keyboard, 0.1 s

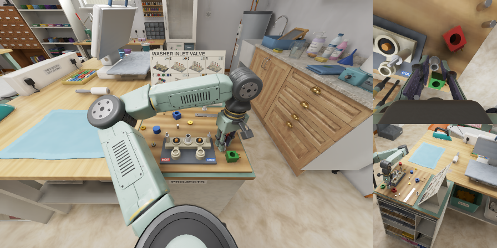R 148 389 306, 0 100 0, 94 0 35, 28. Base. Head 0 43. Camera 435, 0 68 73, 100 0 0

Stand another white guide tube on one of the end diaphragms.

> x28
